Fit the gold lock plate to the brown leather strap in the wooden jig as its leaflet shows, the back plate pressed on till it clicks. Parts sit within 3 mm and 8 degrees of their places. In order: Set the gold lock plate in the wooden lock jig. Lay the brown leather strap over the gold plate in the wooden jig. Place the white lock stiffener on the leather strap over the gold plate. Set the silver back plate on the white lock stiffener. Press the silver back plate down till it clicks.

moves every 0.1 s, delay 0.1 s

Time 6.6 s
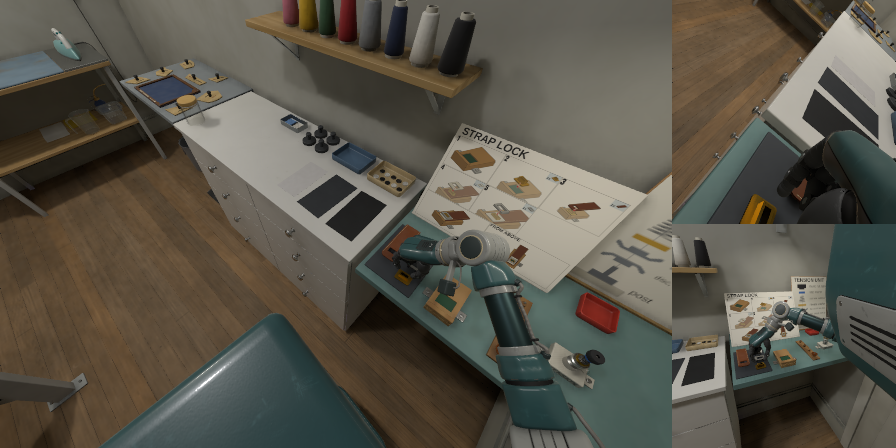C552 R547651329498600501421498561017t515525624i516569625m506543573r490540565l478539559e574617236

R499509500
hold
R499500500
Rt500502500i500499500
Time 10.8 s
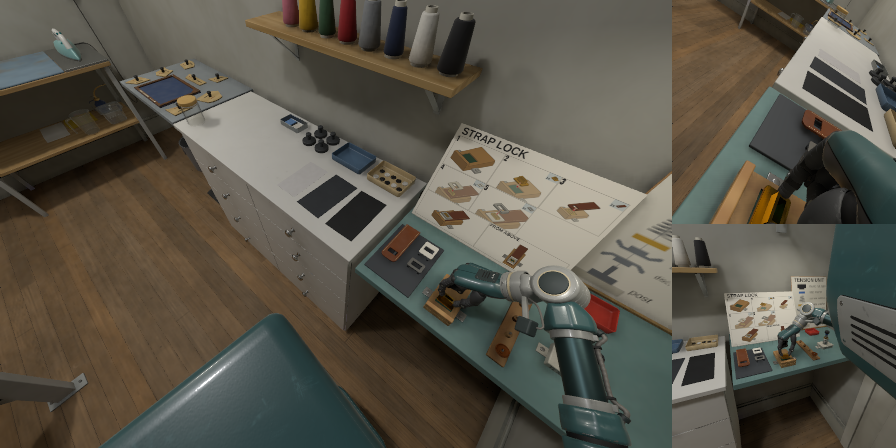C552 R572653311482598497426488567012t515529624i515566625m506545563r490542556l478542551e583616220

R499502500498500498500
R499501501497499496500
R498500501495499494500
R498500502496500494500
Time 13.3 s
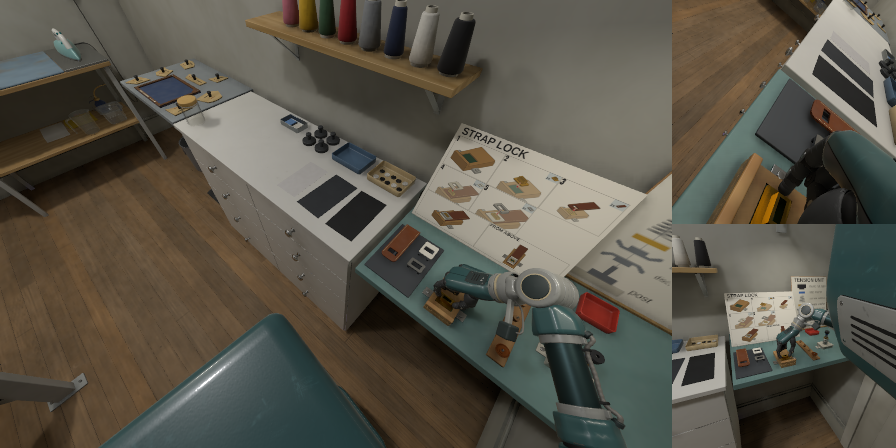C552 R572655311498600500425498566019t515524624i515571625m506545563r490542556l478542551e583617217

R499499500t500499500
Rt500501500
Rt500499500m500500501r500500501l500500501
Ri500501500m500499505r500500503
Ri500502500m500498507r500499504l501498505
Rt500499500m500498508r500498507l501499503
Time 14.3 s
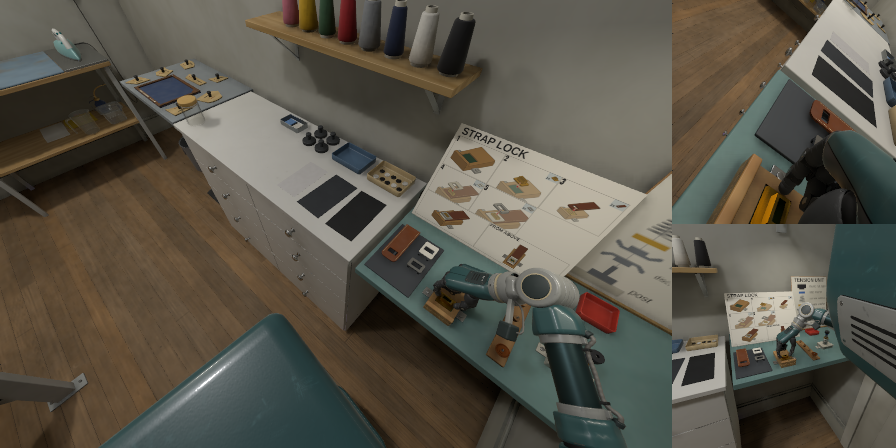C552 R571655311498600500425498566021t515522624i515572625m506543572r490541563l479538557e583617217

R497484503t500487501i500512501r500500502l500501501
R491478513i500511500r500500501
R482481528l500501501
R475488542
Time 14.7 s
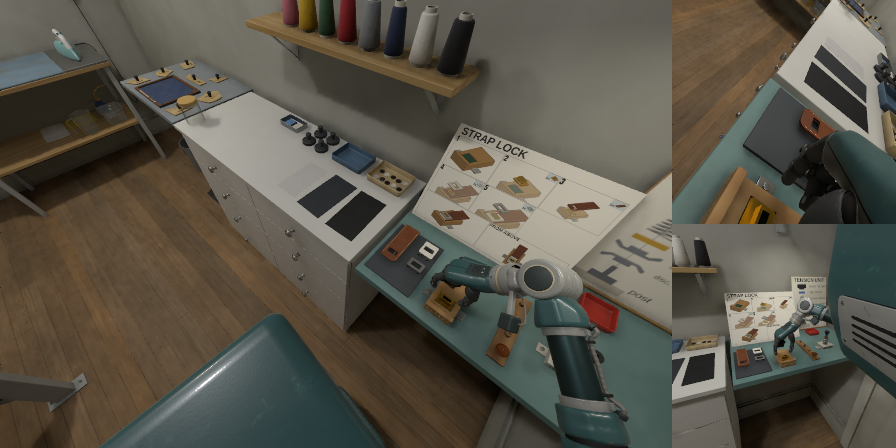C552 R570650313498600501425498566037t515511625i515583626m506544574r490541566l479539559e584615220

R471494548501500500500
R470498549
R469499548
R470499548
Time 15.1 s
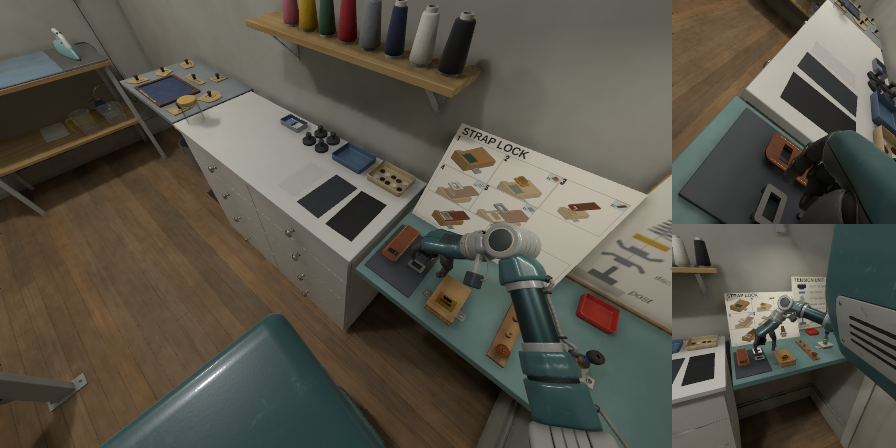C552 R558647333498600501425498566041t515509625i515585625m506544574r490541566l479539559e579613237

R470500547e485477543
R476503539501501499500e493475535
R485507525e497480523
R492509512e499488512
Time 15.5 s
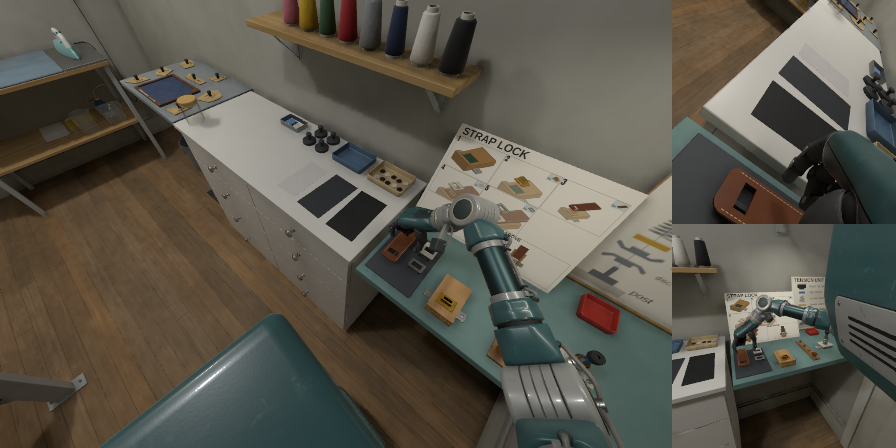C552 R548647350499600501425499567041t515509625i515585625m506544574r490541566l479539559e573604254

R497505504e502492505
Re503496502
R499500499
Re503496501
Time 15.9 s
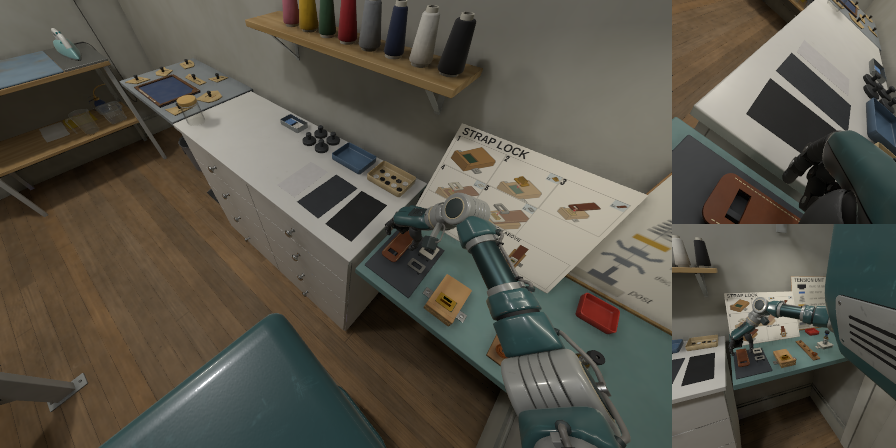C552 R547649353499600501426498567041t515509625i515585625m506544574r490541566l479539559e573601257

hold
hold
hold
hold
hold
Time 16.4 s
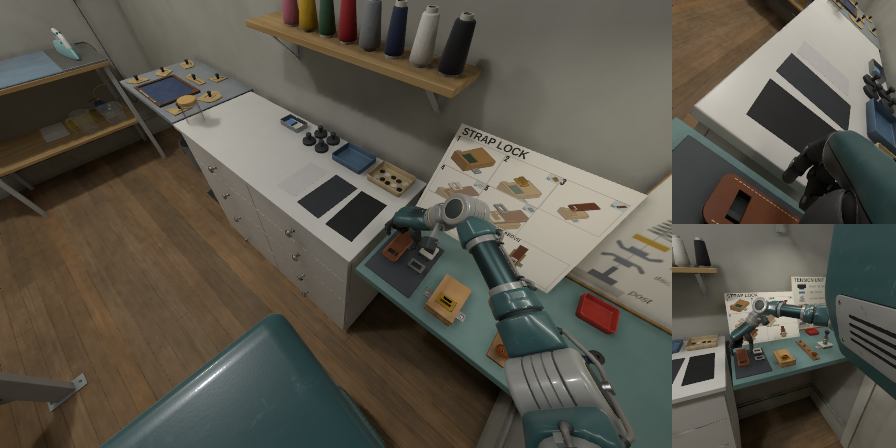C552 R546650353499600501426498567041t515509625i515585625m506544574r490541566l479539559e574600257

R500508500t500501499i500497500e500498502
R500517500e500497503
R500521500t501508500i501491500m500500499r500500499l500500499e500497503
R499517499t500502500i500498500m500499500r500499500l500500501e501497503
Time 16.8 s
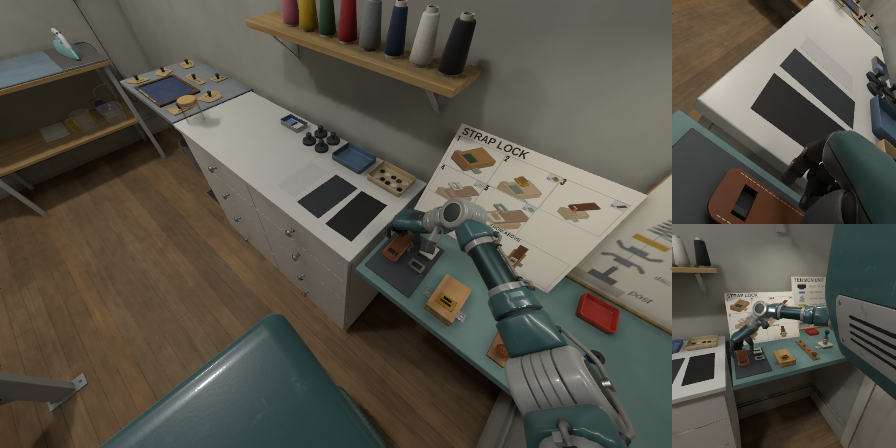C552 R547654353499600501426498567038t515510624i515582625m506544574r490541566l479539559e574600257

R499510499i500502500l500500501e500497503
Rm500500501
hold
Rt500502500i500497500
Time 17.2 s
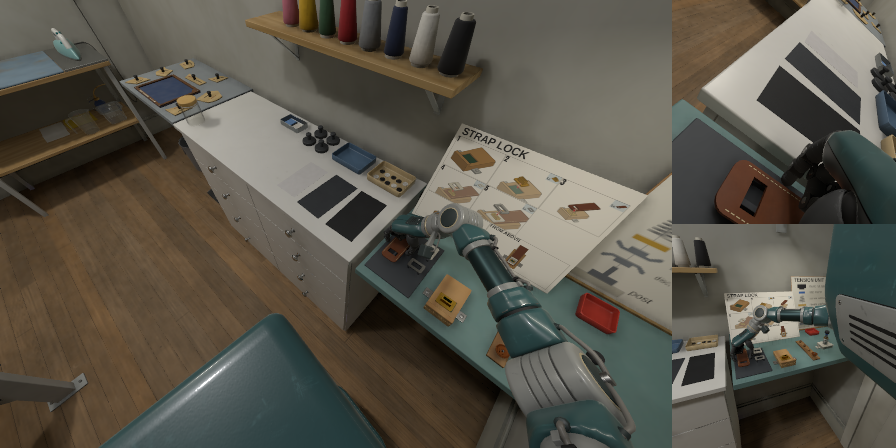C552 R547658353499600502426498567036t515512624i515582625m506544574r490540566l478539560e574599258

Rt500506500i500495500
Ri500495500
Ri500495500
hold
Rt501510499i501490499m500500497r500501498l501500498
Rt502517497i502484497r500500497
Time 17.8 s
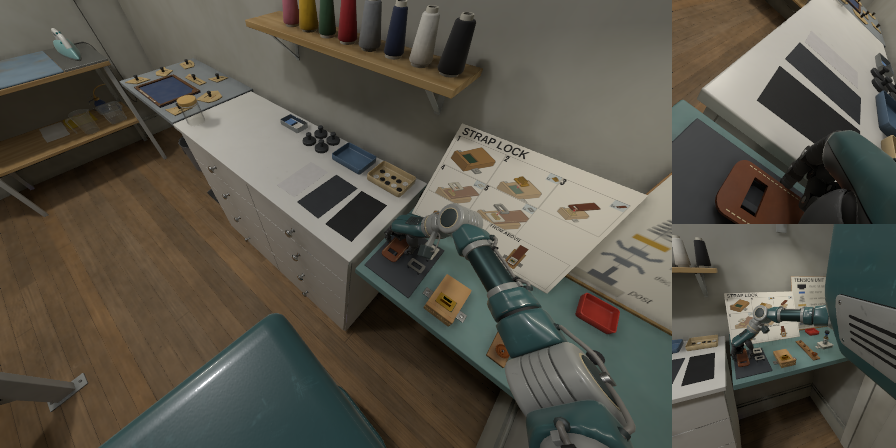C552 R547658353499600502426498567030t515515624i515577625m506544574r490540566l478539560e574599258

Rt502519497i502482497m500500497r500500497l501500497
Rt502520496i502481496m500500497r500500497
Rt501519496m500500497r500500497l501500497
Rm500500497r500500497
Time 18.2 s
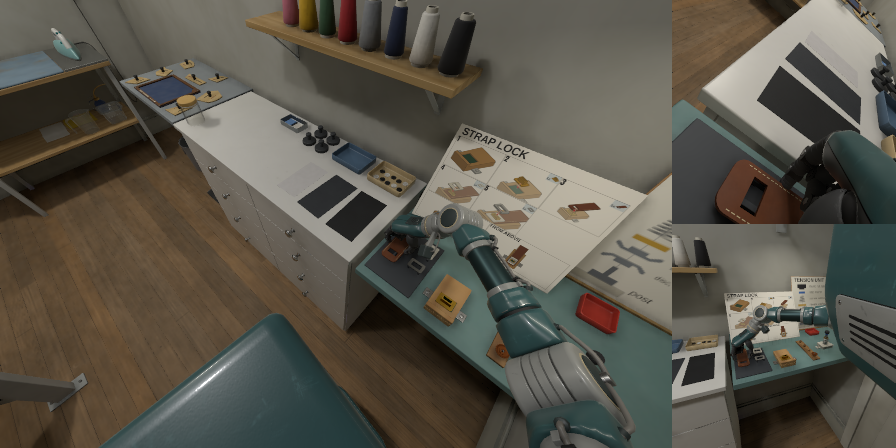C552 R547658353499600501426498567028t515517624i515576625m506544570r490540562l479539556e574599258

Rm500500497r500500497l500500498
Rm500500497r500501497l500500498
R499498499
R499490499m500500497r500501498l500501498e506493501
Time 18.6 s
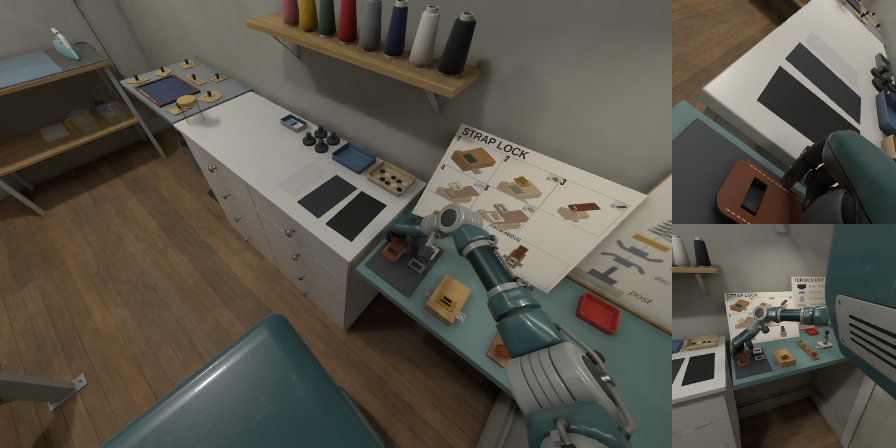C552 R547658353499600501426498567028t515517624i515576625m506544566r490540558l479539553e574599258

R500481498e513487500
R505476491501500500500e520489492
R511478482502500499500m500501499r499501499l500501499e525494481
R520486470504500498500e530501467
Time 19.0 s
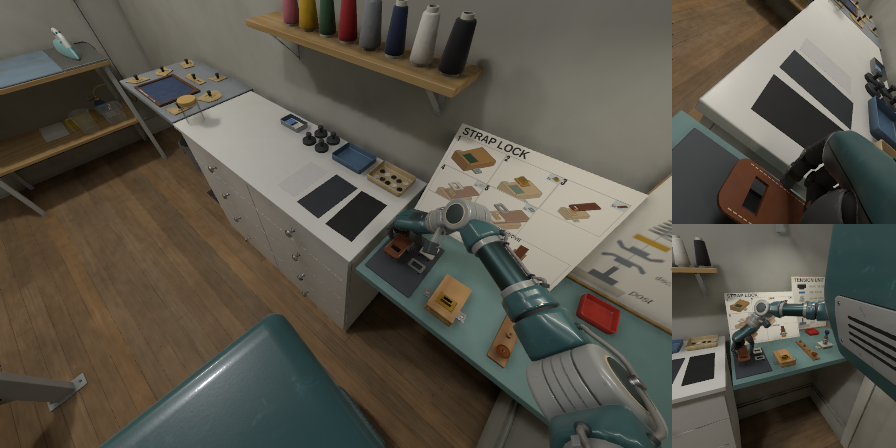C552 R548650351499600502426498567028t515517624i515576625m506544564r490541557l478540552e579595256

R527494462505500498500e532505457
R530499457505500498500r500502499l500501499e527511450
R530499457506501498500
R530500457506501498500
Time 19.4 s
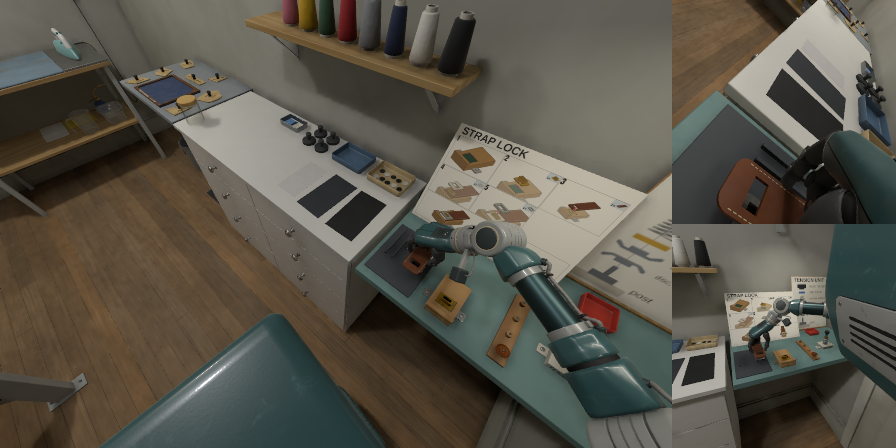C552 R559648336502599510426495567028t515517624i515576625m506545563r490543556l478542551e591597240

R530501458505500498500
R528501461505500498500
R523503466505500498500
R515506477
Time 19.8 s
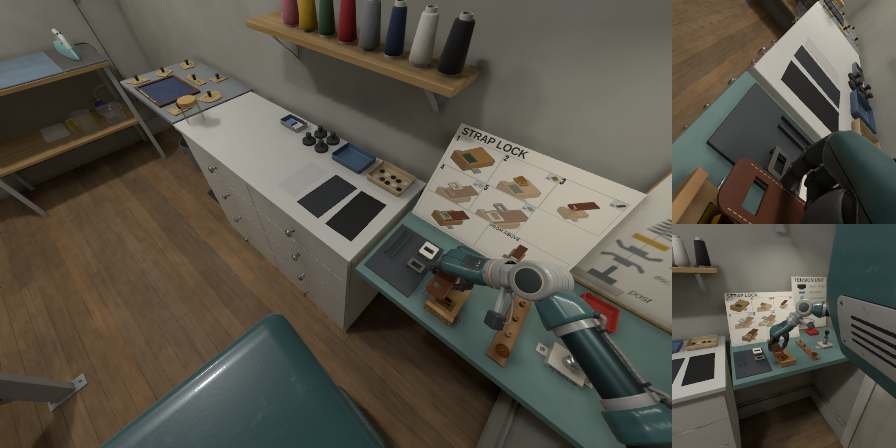C552 R571648322505598517426492567028t515517624i515576625m506545563r490543556l478542550e599599219

R508509487
R502508496500500500500
R500504499
R499501500
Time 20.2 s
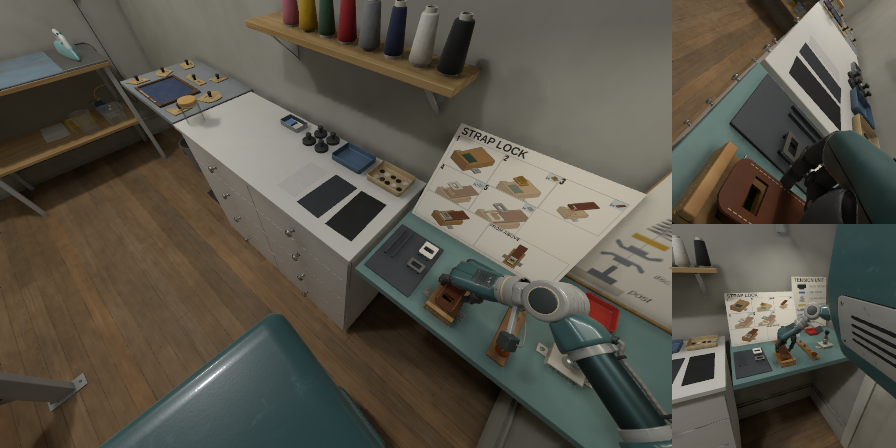C552 R575651315506598520426491567028t515517624i515576625m506545563r490543556l478542550e600600211

hold
hold
R499500500
R500501500501501499500
R500502500
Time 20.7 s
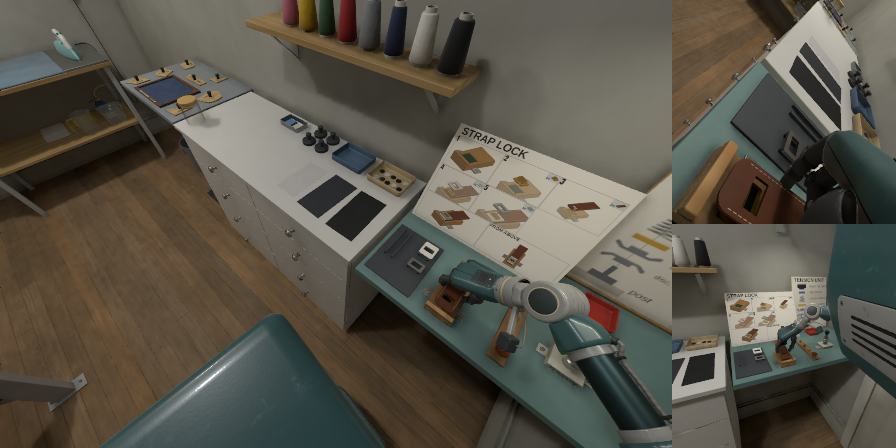C552 R576651315506598520426491567028t515517624i515576625m506545563r490543556l478542550e600600211

R499503500
hold
R498501501
R498501501
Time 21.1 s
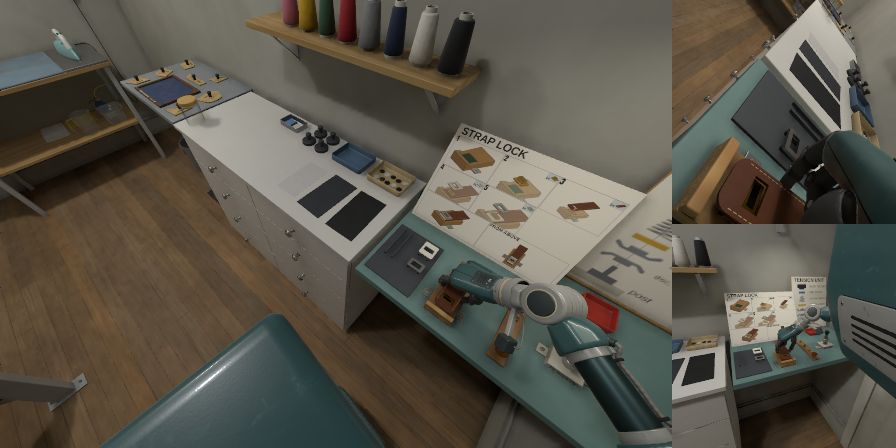C552 R576652315507598521427490567028t515517624i515576625m506545563r490543556l478542550e599600210

R498503501498500499500
R499504501495500499500
R499504502493500500500
R499503503492500502500
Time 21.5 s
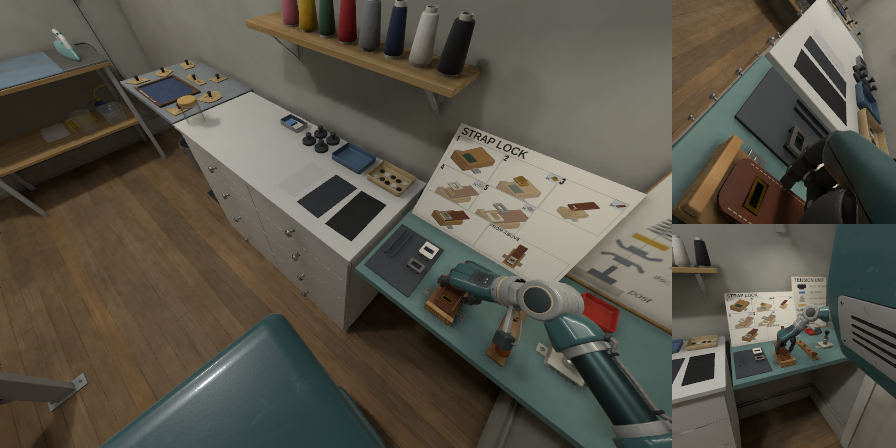C552 R576654316507598517427494568028t515517624i515576625m506545563r490543556l478542550e599600212

R499502502492500504500
R500501501494500503500
hold
R499500500499500500500
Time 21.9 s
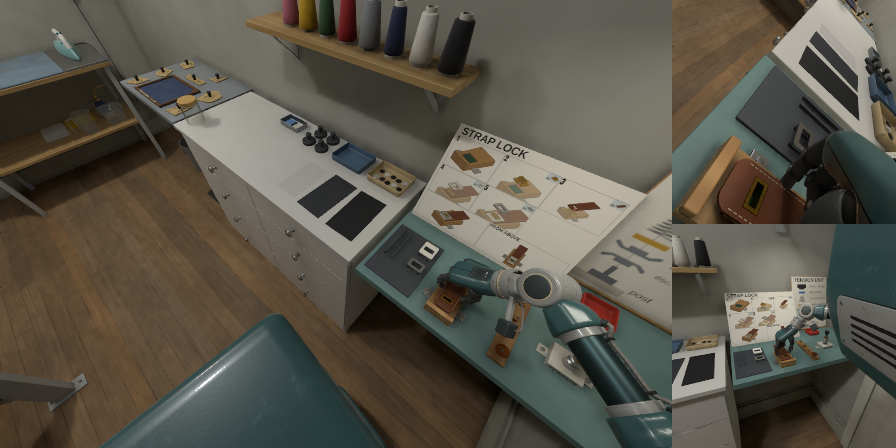C552 R576655316503600507427497568028t515517624i515577625m506545563r490543556l478542550e599599217

hold
hold
Rt501510499i501490499
Rt499500500i500499500
Rt500499500i500501500
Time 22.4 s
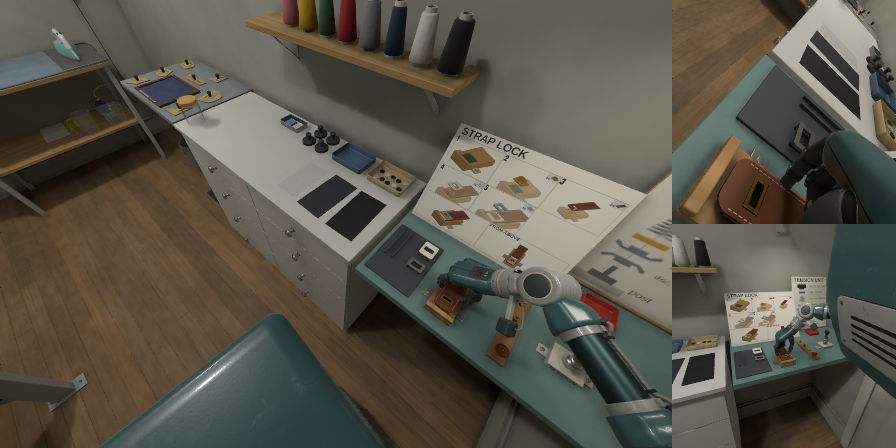C552 R576655316503600507427498568029t515517624i516577625m506545563r490543556l478542550e599599218

Rt500498500i500501500
Rt500498500i500502500
Rt500497500i500502500
Rt501495500i500504500m500499504r500498504l501499503
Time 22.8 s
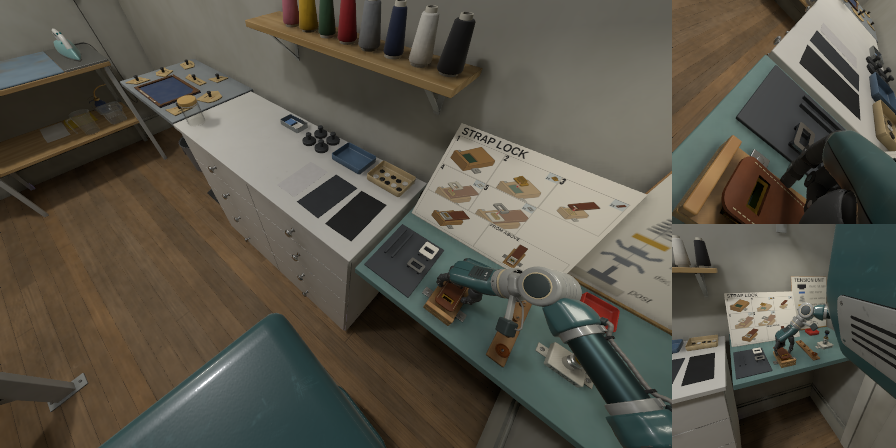C552 R576655316503600507427498568032t514515624i515579626m506545563r490543556l478542550e599599218

Rm500498507l500499503
Rm500498507r500498507l501498505
Rm500500506r500500504l500499502
Rm500501504r500500504l501498503
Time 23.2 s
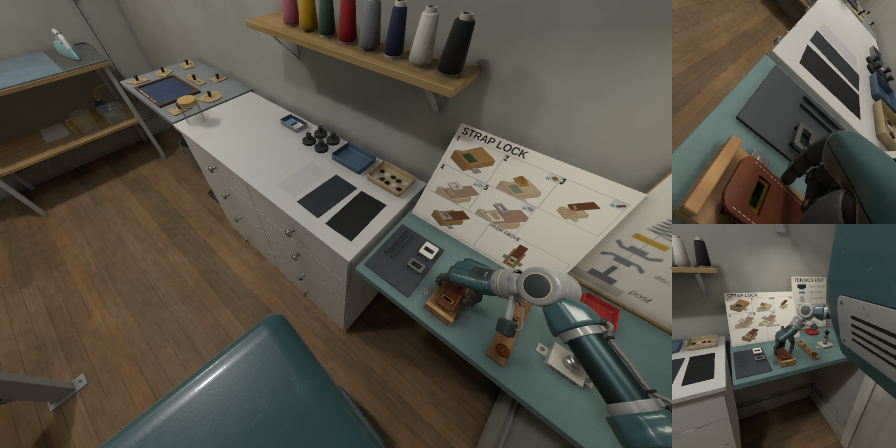C552 R576655316503600507427498568037t515511624i515583626m506543568r490541559l478541553e599599218

R499499500m500501503l501499503
Rr500500502l501499503
Rr500500502
R498499500l500500501
Rr500499501
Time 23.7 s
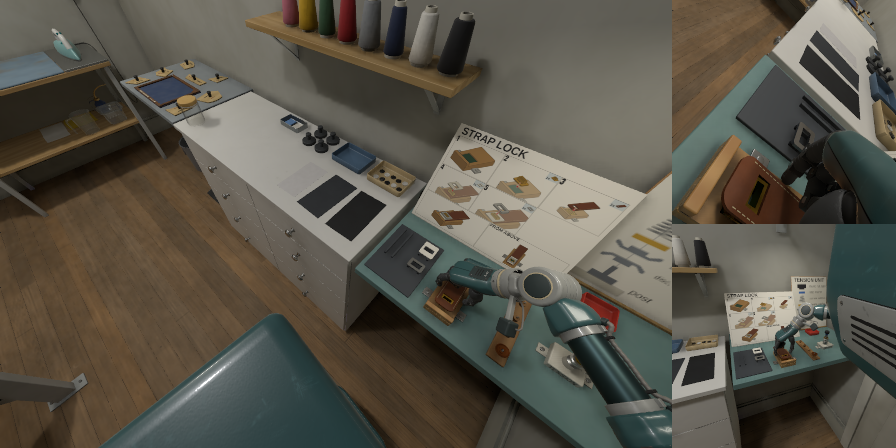C552 R576655316503600507427498568038t515510624i515583626m506544574r490541566l479538559e599599218

Rl500501501
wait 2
R499498500
R498496499
R498494499t500503500i500497500
R497494498t500505500i500496500
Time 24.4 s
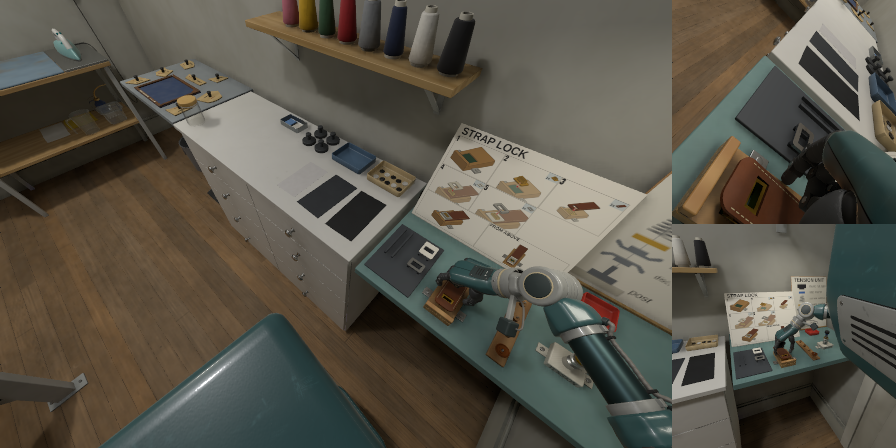C552 R576654316503600507427498568038t515510624i515583626m506544574r490540566l479539560e599599217

R497494498t500501500i499500500
R497496497t500505500i500496500
R497497498t500509500i500491500
R496498498t500511500i500488500
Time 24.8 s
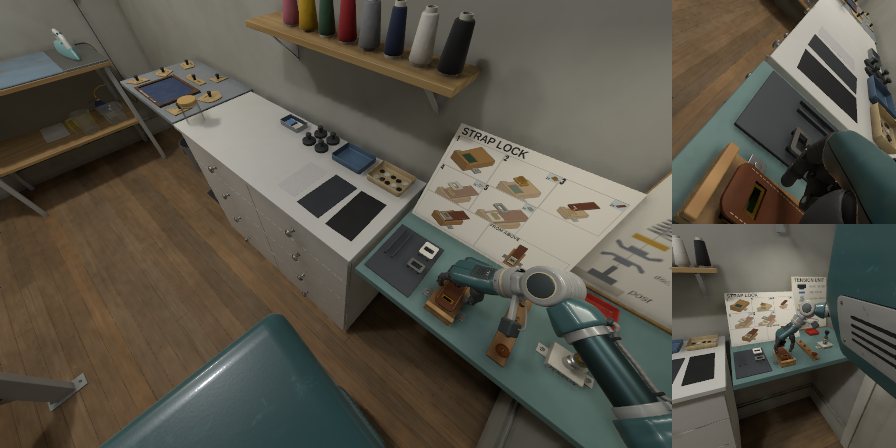C552 R575652315503600507427498568033t515514624i515580626m506544574r490540566l479539560e600598217

R497499499t500501500i500498499
R498501500t500506499i501493498m500500499r500500499l500500499
R499503500t500502500i500497500m500500501r500501500l500499500
R498504500m500500501r500501500
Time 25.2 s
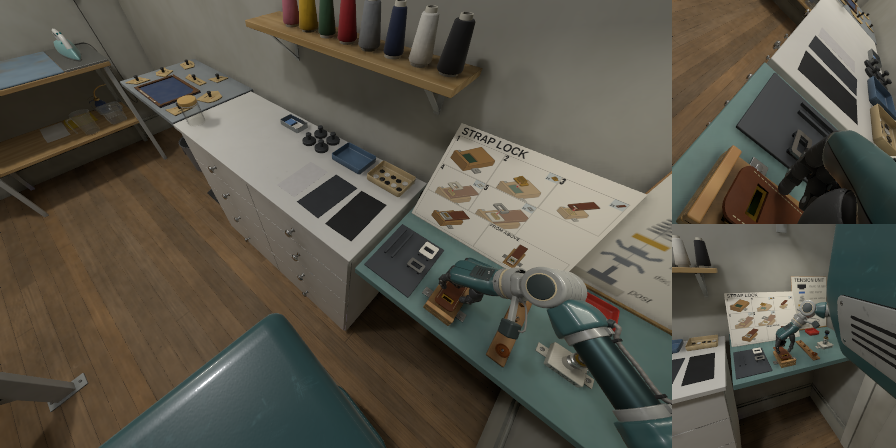C552 R575651314503600507427498568022t515521624i515572625m507544574r490540566l479539560e600598216

R498504500t500499501i500502501r500500501l500500501
R498504500t500508499i501493499m500500499r500500499l500501499
R498503499t500501500i500499500m499500500r500499500l501500500
Rt500504499i500496499
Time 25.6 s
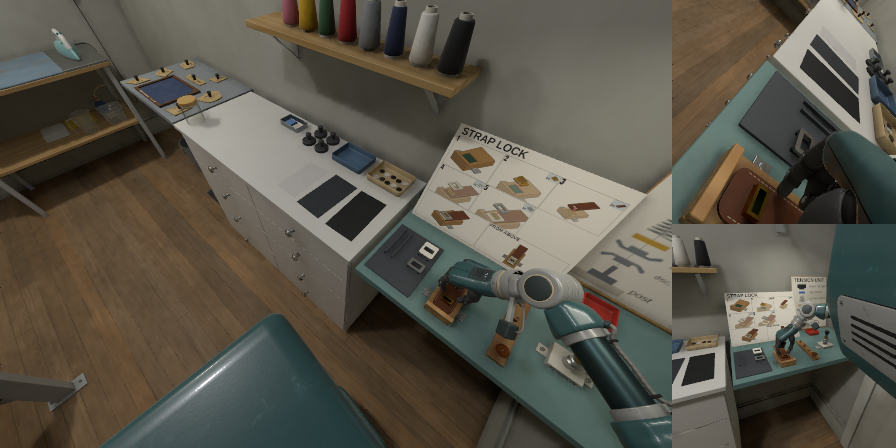C552 R575653314503600507427498568015t515525624i516568625m507544574r490541566l478539560e599599216

R499499500t499498500i499503500
R499498500
hold
Rt500499501
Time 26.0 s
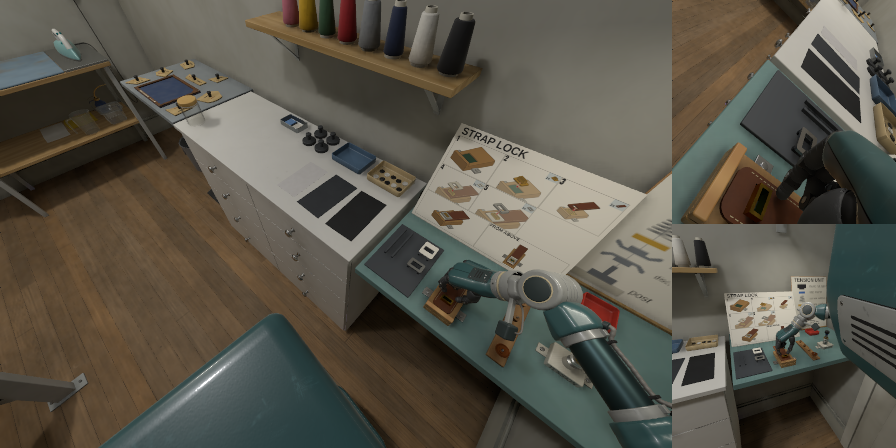C552 R575654314503600507427498568014t515526624i516567625m506544574r490540566l479539560e599599216

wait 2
R498490504t500494500i499507501e504493504
R497481510t500488500i499513501
R496481526499500501500t500489500
R493488540498499502500
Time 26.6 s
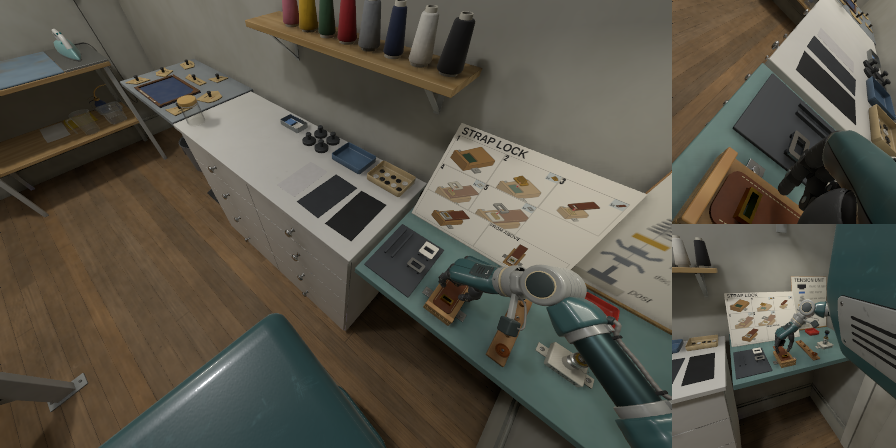C552 R574649316503600507427498568024t515520625i515574626m506544575r490540566l479539560e600597218

R491494551497499502500
R491497554497499502500m501500500
R492499552498499501500
R493501547499499501500
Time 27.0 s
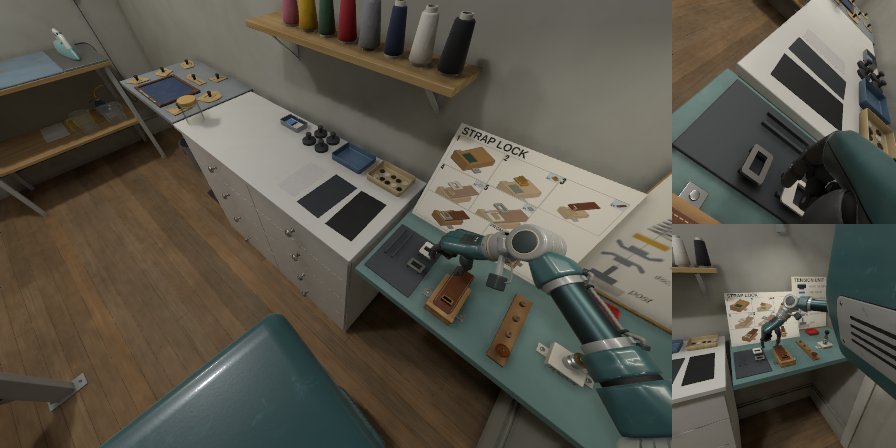C552 R572647334500600503426498567034t515513625i515580626m506544574r490540566l479539560e594595238

R494505533
R496508520500500500500
R498507508
R499503503
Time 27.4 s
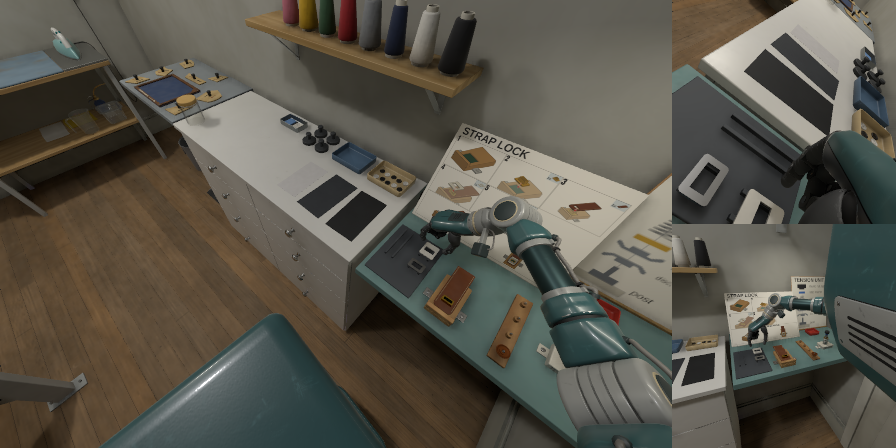C552 R570648348498600501425498566034t515513625i514580626m507544575r490540566l479539560e585592253

hold
hold
R499500499
hold
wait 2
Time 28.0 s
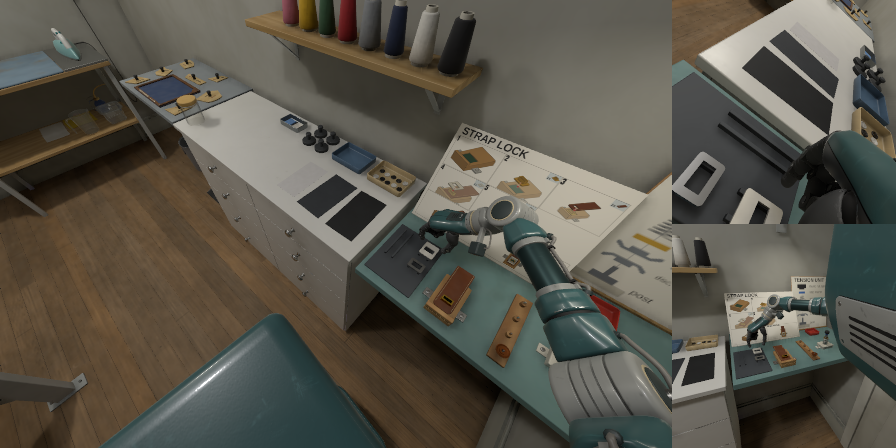C552 R570649349499600502425498567034t515513625i514580626m507544575r490540566l479539560e583592254

R499508499t501503499i501496499
R499516499t501508499i501492499m500500498r500501498l500501499
R498520499t500502500i500497500m499500500r500501500l500501500
R498517500t500499500i500502500
R498511500m500500501r500500501l500500501
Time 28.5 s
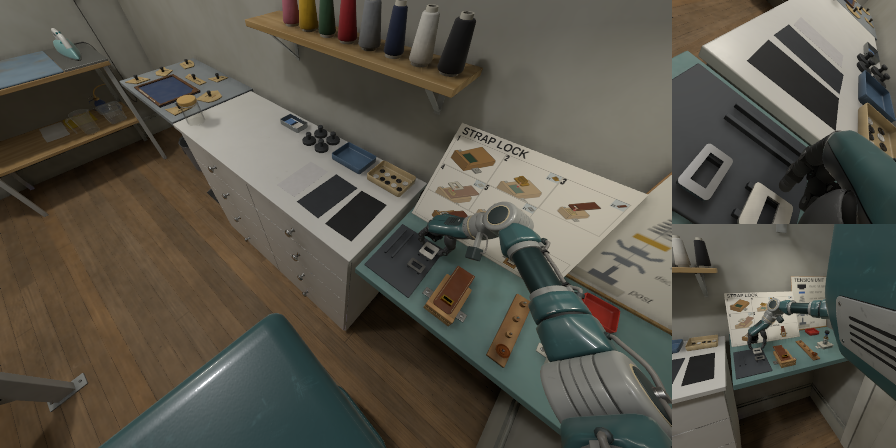C552 R570655349498600502425498567026t516518624i515575625m506544573r490541565l479539559e581594255

hold
hold
Rt500503500i500497500
Rt500505500i500495500
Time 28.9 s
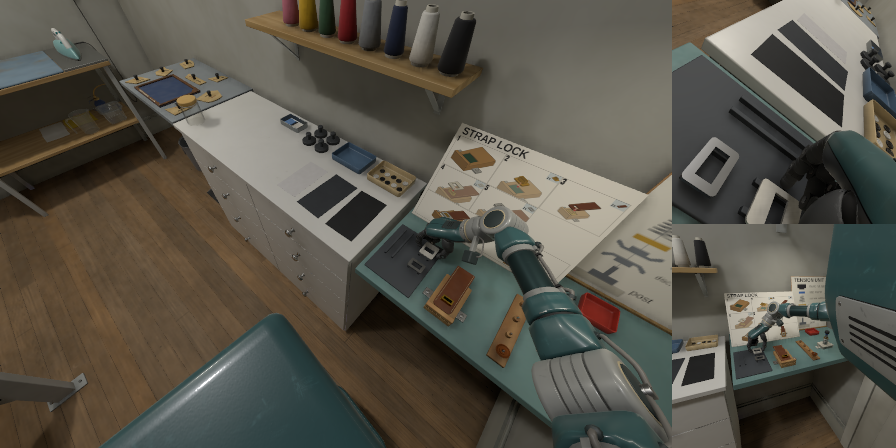C552 R569658349498600502425498567030t515516624i515578625m506544574r490541566l479539560e580595255

hold
Rt500504500i500496500
Rt500502500
Rt500509499i501490499m500500498r500500498l500500498
Rt501516497i502484497m500500497r500500497
Rt501518496i502483496m500500497l501500497
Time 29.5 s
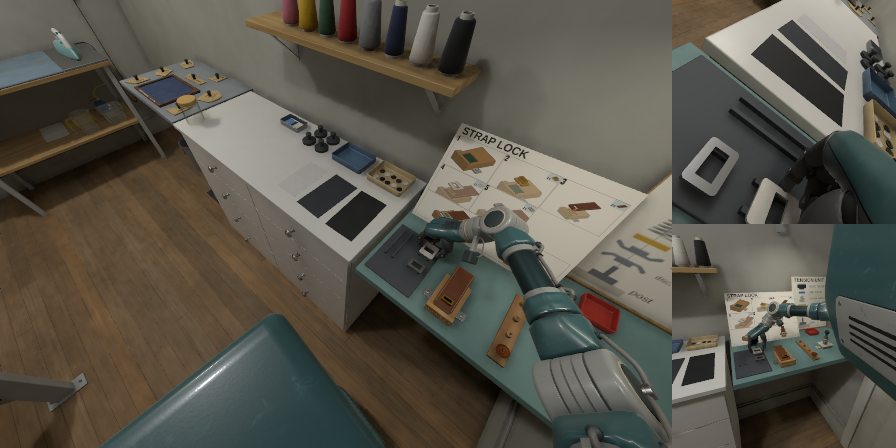C552 R569658349499600502425498567024t515520624i515573625m506544574r490541566l479539559e580595255

Rt502520495i502481495m500500497r500500497
Rm500500497r500500497l501501498
Rt501519496m500500497r500500497l500500498
Rm500500497r500500497l500500498
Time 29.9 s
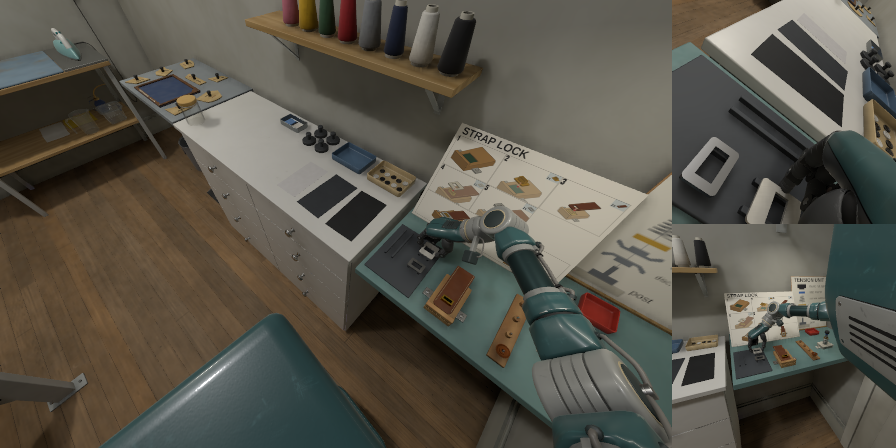C552 R570658349499600502425498567022t515521624i515572625m506544570r490541562l479540556e580595255

hold
R499498499m500500497r500501497l500501498
R499490499
R499481496m500500497l500501498e510492496
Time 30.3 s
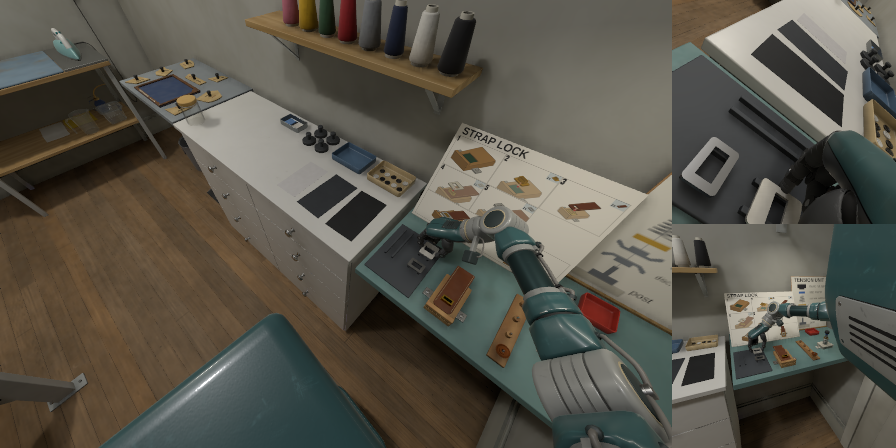C552 R569657349498600502425498567022t515521624i515572625m506544566r490541559l479540554e580595255

R500478487499500501500m500501498r499501498l500501498e518493486
R501481474499500503500
R503488461498500504500
R504495452498500505500
